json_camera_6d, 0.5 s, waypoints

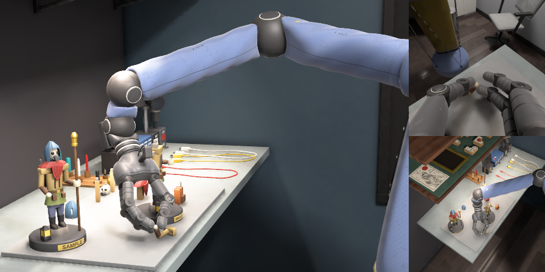R -112 195 1503, 36 83 -42, -84 10 -53, 7, tips 0 -14 177, 15 22 178, -15 9 174. Base. Camera 548, -2 -98 -20
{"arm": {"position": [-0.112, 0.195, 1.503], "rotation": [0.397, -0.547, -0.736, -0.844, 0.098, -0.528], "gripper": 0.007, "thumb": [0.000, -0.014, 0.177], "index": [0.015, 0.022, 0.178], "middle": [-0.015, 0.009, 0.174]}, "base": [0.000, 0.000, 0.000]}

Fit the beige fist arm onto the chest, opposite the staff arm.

{"arm": {"position": [-0.112, 0.175, 1.502], "rotation": [0.459, -0.480, -0.748, -0.815, 0.107, -0.569], "gripper": 0.000, "thumb": [0.000, -0.003, 0.173], "index": [0.015, 0.022, 0.178], "middle": [-0.015, 0.000, 0.170]}, "base": [0.000, 0.000, 0.000]}
